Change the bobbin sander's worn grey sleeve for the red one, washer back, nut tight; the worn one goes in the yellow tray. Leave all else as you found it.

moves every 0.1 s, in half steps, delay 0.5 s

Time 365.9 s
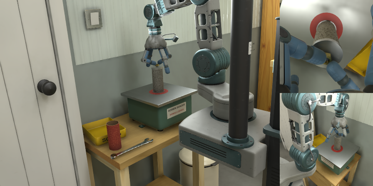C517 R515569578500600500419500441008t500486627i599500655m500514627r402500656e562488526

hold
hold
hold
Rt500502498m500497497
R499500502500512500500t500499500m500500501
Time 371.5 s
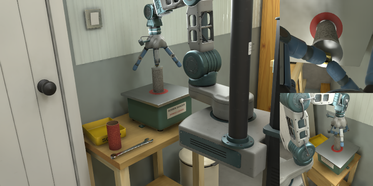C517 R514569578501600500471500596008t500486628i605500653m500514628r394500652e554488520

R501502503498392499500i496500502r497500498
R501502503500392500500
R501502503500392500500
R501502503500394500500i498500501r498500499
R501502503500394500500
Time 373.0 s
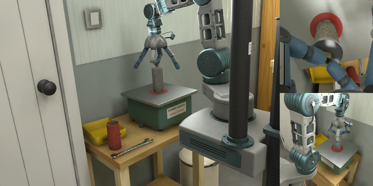C517 R515568578500600500467500406008t500487627i600500655m500514629r391500650e564489527

hold
hold
R523496497500514500500
R549494494500532500500
R577502491500554500500i499500500m500492493
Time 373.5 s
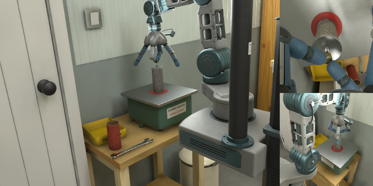C517 R515565578500600500467500406008t500487627i600500655m500514629r391500650e564489527

R588518490500570500500
R586542489500574500500
R577562489498570499500i498500501m500492492
R568574491498564499500
R561580493500560500500
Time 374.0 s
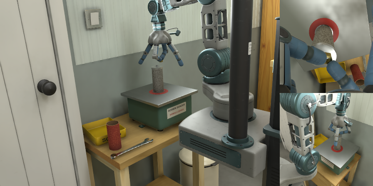C517 R526565577500600501440500420008t500487627i599500655m500514629r391500650e570488522

R553586494500556500500
R545586494501548498500
R526580496501528498500
R510568498500510500500
R500546500
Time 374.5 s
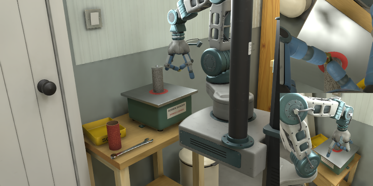C517 R544581575500600500407500465008t500487627i597500656m500514629r391500650e577488517

R500526500
R500512500
hold
hold
Rt500503498m500494495
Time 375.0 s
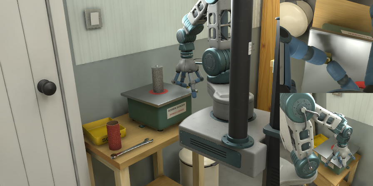C517 R550601574500600499401500487008t500487627i597500656m500514629r391500650e573488525

Rt500501499m500498498
Rt500499500m500501500
Rt500497500m500503500
Rt500494500m500506500
Rt500490501i513500493m500510501r493500495
Rt500493500i515500491m500507500r489500492
Rt500497500i515500491m500504500
R500496500i514500490m500501500r491500493
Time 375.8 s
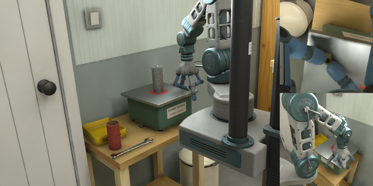C517 R550602574500600500401500487009t500486627i597500656m500514627r391500650e573488526

R500484500i512500491
R500472500500504500500i509500492r496500496
R500468500500518500500
R500470500500536500500r498500498
R498472499500556500500i502500499
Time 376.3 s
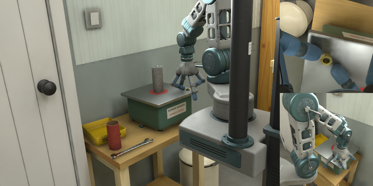C517 R550602574500600500401500487027t500477627i614500646m500523627r381500642e573488526

R498474499500572500500
R500476500500578500500
R500478500498572499500
R500486500498544499500
R500494500500516500500
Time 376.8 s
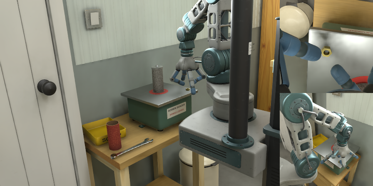C517 R550594574500600500401500513027t500477627i624500638m500523627r376500638e574488519

hold
hold
Rt500500501m500500501
Rt500493511i496500504m500507511r504500504
Rt500474526i486500511m500528527r514500511
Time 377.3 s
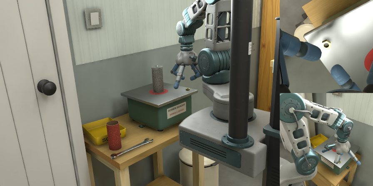C517 R550590574500600500419500558027t500477627i624500638m500523627r376500638e572488515

Rt500452529i476500516m500553530r524500516
Rt500441516i474500515m500560518r525500515
Rr518500509
Rt500480498m500523497
Rt500493499m500508498r504500502
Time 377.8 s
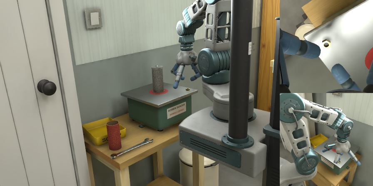C517 R550590574500600500419500558061t500459648i616500645m500539647r384500645e572488515

hold
R497496501t500505500i493500501m500494500r507500501
R486476502500504500500t500512500i487500501m500488500r513500500
R472454503500508500500t500511500i488500500m500489500e502500490
R463436503500510500500t500510499i489500499m500489499r510500499
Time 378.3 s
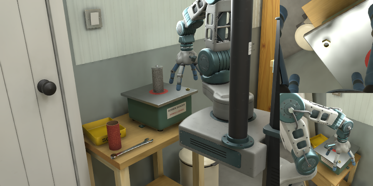C517 R550590574500600500419500558160t500408658i594500657m500592658r406500657e572488515

R458428505498512499500t500511500i490500500m500489500r511500500
R453424507498512499500t500511500i489500500m500489500r512500500
R451426506500512500500t500512500i488500500m500488500r512500500
R447432506500512500500t500511500i489500500m500489500r511500500
R437440508500512500500t500511500i489500500m500489500r511500500
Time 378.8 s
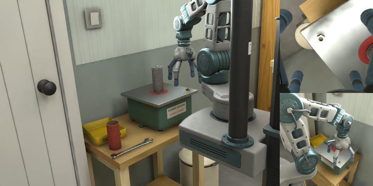C517 R545581574500600500422500562141t500420658i580500658m500580658r419500658e572488513

R425458510498514499500t500512500i489500500m500489500r512500500
R421478510498514499500t500512500i489500500m500488500r512500500
R427504511500512500500t500512500i488500500m500488500r512500500
R441524508499510502500t500511500i488500500m500488500r512500500
R467538505t500506500i489500500m500495500r506500500
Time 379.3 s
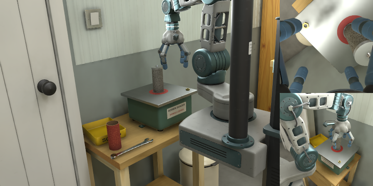C517 R529560576500600501430500572102t500440658i562500658m500561658r438500658e567488514

R488540501t500504500i494500500m500494500r506500500
R500528500502500501500t500502499i498500499m500497499r503500499
Rt500506498i493500498m500491498r508500498
Rt500501500i498500500m500498500r502500500
Rt500499500
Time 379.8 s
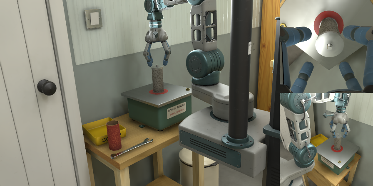C517 R515563578500600499437501578072t500456658i547500658m500547658r453500658e556488521

Rt500503501i497500501m500497501r503500501
Ri495500500m500495500
Rt500504500i495500500m500495500r505500500
Rt500505500i495500500m500495500r505500500
Rt500505500i495500500m500495500r505500500
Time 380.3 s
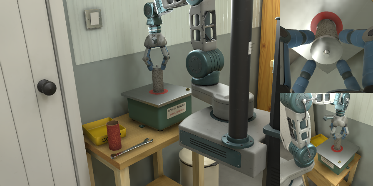C517 R514567578500600500437500578064t500459657i542500657m500542657r458500657e556488521

Rt500499500i500500499m500499500r505500500
R500500500t500502499i496500499m500496499r503500499
Rt500507498i490500497m500490497r509500497
Rt500511497i484500495m500485495r514500495
Rt500511496i483500494m500483494r516500494
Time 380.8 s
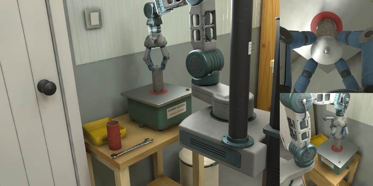C517 R515567578500600500437500578054t500464658i537500658m500536658r465500658e556488521

R500498500
R500490500
R500482500
R500470500
R503462499
R519464498
R542472495
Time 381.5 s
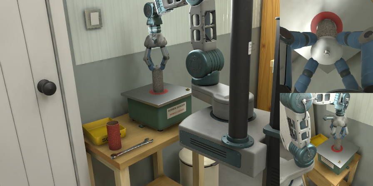C517 R515566578500600500437500578051t500466657i536500657m500535658r466500657e556488521

R571484493
R590498491
R591524489
R582552489
R570572492
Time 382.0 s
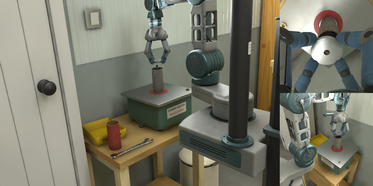C517 R519558578500600500437500578050t500466657i536500657m500535658r466500657e559488518

R562580493
R553584494
R543588493
R526586496
R510580498
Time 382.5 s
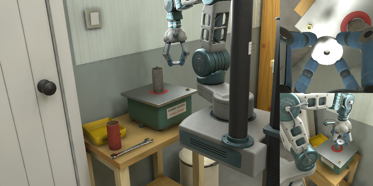C517 R543569575500600500437500578050t500466657i535500657m500535658r466500657e570489511

R503558499
R500534500
R500514500
hold
hold
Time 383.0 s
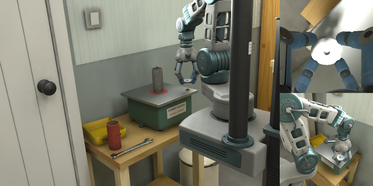C517 R550590574500600499437500578050t500466657i535500657m500535658r466500657e571488516

Rt500507498i488500496m501487496r511500496
Rt500502500i496500499m500496499r504500499
Rt500499500i501500500m500501500r499500500
Rt500497500i503500500m500503500r497500500
Rt500495500i505500500m500505500r495500500
Rt500492500i507500500m500508500r492500500
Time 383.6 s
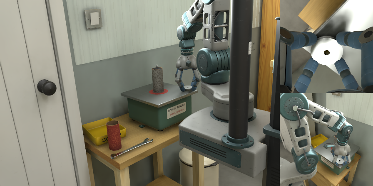C517 R550595574500600500437500578051t500465657i536500657m500535658r466500657e570488518

Rt500495500i505500500m500506500r494500500
Rm500503500
R499494502
R497472501
R493448501
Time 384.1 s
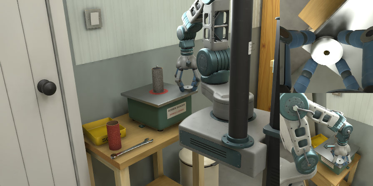C517 R550595574500600500437500578065t500458657i542500658m500542658r459500657e570488519

R477426503
R459414503
R449408505
R447410506
R441414508
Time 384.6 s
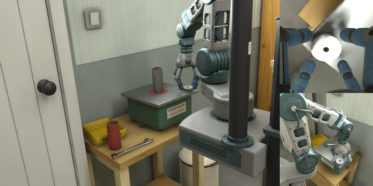C517 R550589574500600500437500578068t500457657i544500658m500544658r457500657e571488515

R435422508
R421440510
R410462509
R414498509
R430528508
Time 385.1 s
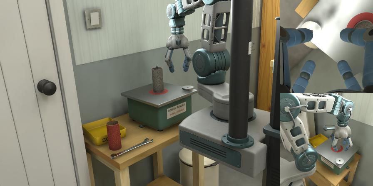C517 R535563576500600500437500578068t500457657i544500658m500544658r457500657e568489511

R460552506
R486566502
R500566500
R503556499
R500532500
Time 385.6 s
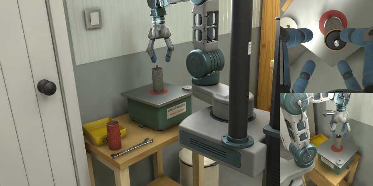C517 R516559578501600500437501578068t500457657i544500658m500544658r457500657e557488519

R500512500
hold
hold
Rt500505500i495500500m500494500r505500500
hold
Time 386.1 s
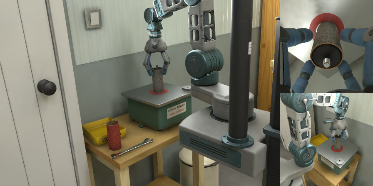C517 R514574578500600500437500578068t500457657i544500658m500544658r457500657e554488522

Rt500505500i495500500m500494500r505500500
Rt500505500i495500500m500494500r505500500
Rt500505500i495500500m500494500r505500500
Rt500505500i495500500m500494500r505500500
Rt500499500i499500500m500499500r505500500
Rt500501500i499500500m500498499r501500500
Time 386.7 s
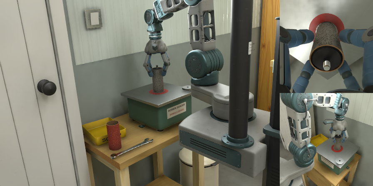C517 R515574578500600500437500578057t500462657i539500658m500538658r461500657e555488522

Rt500504499i494500498m500493498r504500499
Rt500508498i489500497m500488496r509500497
R500496500t500509497i486500495m500485495r512500495
R500484500
R500466500
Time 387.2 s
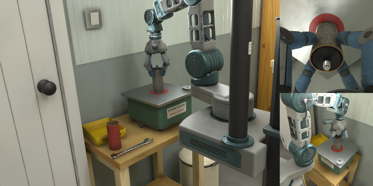C517 R515574578500600500437500578050t500465658i536500658m500534658r466500658e555488522

R500440500r511500496
R500418500
R500406500
R500406500
R500418500
R498430499
R489444495
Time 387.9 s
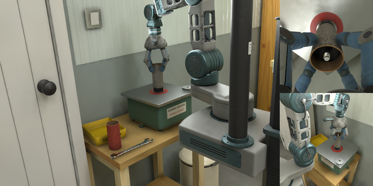C517 R515562578500600500437500578048t500466657i535500657m500533658r467500657e556488520

R475454488
R445470475
R420484463
R405492457
R406496455
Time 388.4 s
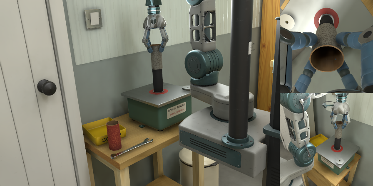C517 R514542578500600500437500578048t500466657i535500657m500533658r467500657e555488519

R408506456
R410518457
R414536458
R423554462
R432568467e467506500
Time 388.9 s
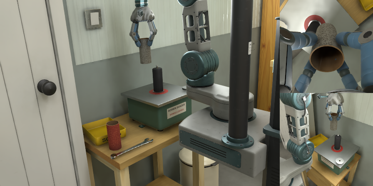C517 R496536569500600500437500578048t500466657i535500657m500533658r467500657e544488520

R438576472
R444580474
R444582472
R446584473
R445584475
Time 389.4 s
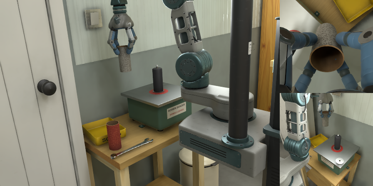C517 R473546558501600500437501578048t500466657i535500657m500533658r467500657e532490519

R444584474
R446584473
R456588480
R469592486
R483582494
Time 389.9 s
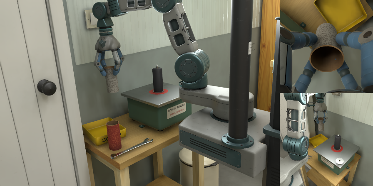C517 R458567551501600500437501578048t500466657i535500657m500533658r467500657e520493519

R495566497
R502536501
R504512502
R502500501
hold
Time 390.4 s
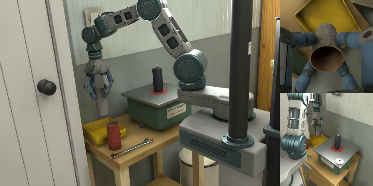C517 R446593545501600500437501578048t500466657i535500657m500533658r467500657e507500520

R499504502
R500522500
R500542500m501486495
R500556500m501486495
R500556500m501486495
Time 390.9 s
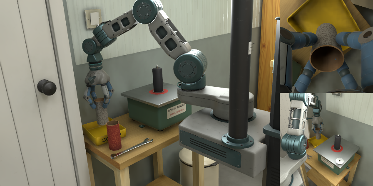C517 R446598545500600500437500578048t500466657i535500657m500533658r467500657e506501521

R502544501m501486495
R502528501m501486495
R500512500m501486495
Rm501487495
Rm502487495
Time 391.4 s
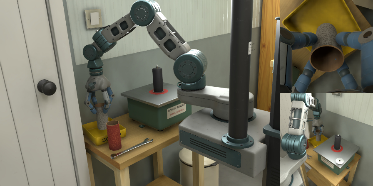C517 R446609545500600500437500578048t500466657i535500657m500533658r467500657e502504523

Rm502487495
Rt500506498i490499497m501490497r508499498
Rt500502499i497500499m500497499r503500499
Rt500499500i501500500m500501500r499500500
Rt500497500i503500500m500503500r497500500
Rt500495500i505500500m500505500r495500500
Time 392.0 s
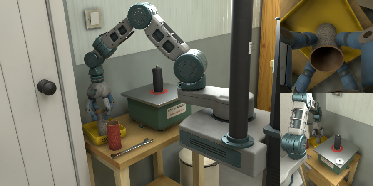C517 R446612545500600500437500578051t500465657i536500657m500535658r466500657e501505523

Rt500491500i509500500m500510500r491500500
Rt500493500i506500500m500508500
Rt500497500m500504500
R500494500
R500472500
R502446496
R511436476
R523444451
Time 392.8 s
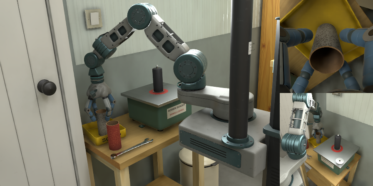C517 R446612545500600500437500578068t500456657i544500657m500544658r457500657e501506523

R534468425
R541492411
R544504404
R542504403
R538504416
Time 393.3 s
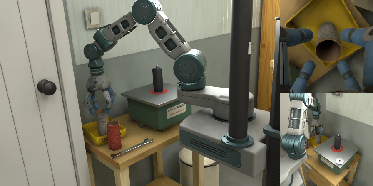C517 R449599538500600500437500578068t500457657i544500657m500544658r456500657e507499518

R530504435
R517502464
hold
hold
hold
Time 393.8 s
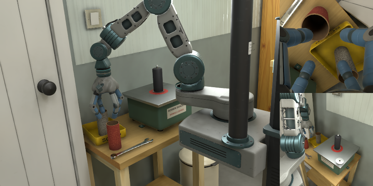C517 R459600516500600501437499578068t500457657i544500657m500544658r456500657e517492506

R501524503
R503548503
R501560503
R502554501
R502532501
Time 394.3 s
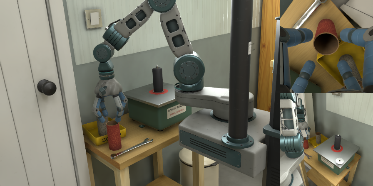C517 R461600511500600500437500578068t500457657i544500657m500544658r456500657e518491505

R500510500
hold
hold
Rt500504500i495500500m500494500r504500500
hold
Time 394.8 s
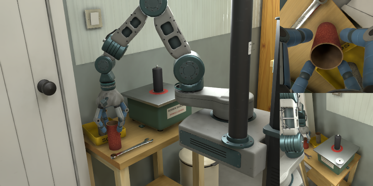C517 R462613512500600500437500578068t500457657i544500657m500544658r456500657e510495506

Rt500504500i495500500m500494500r504500500
Rt500504500i495500500m500494500r504500500
Rt500504500i495500500m500494500r504500500
Rt500504500i495500500m500494500r504500500
Rt500504500i495500500m500494500r504500500
Rt500499500i500500499m500500499r504500500
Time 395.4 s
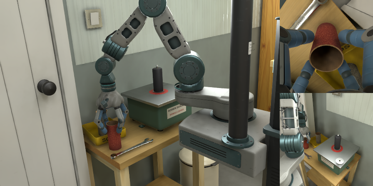C517 R462613512500600500437500578058t500461657i539500657m500538658r460500657e510495506

Ri501500500m500500499r504500500
Rt500502500i496500499m500495499r501500500
Rt500506499i491500498m500489497r506500498
Rt500509497i486500496m500485495r510500496
R500494500t500509497i486500496m500485495r512500496
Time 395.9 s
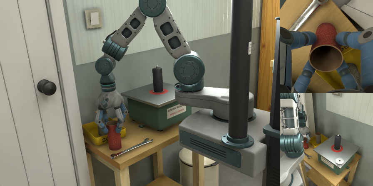C517 R462613512500600500437500578051t500464658i536500658m500534658r465500657e510495506

R500482500
R502464501
R502446501i487500495
R508430510
R521416527
R531410543
R537410548
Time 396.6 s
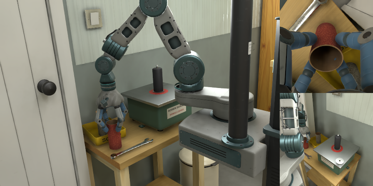C517 R462609512500600500437500578047t500466657i534500658m500532658r467500657e513493505

R537410548
R537410548
R537410548e556498512
R537410548
R539410549
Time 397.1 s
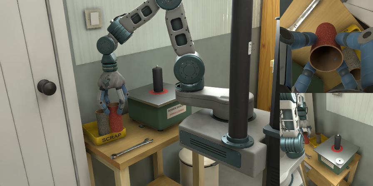C517 R467589518499600500437500578047t500466657i534500657m500532658r467500657e531489506

R537410548
R538412551
R541416554
R548426559m499485494
R554438569
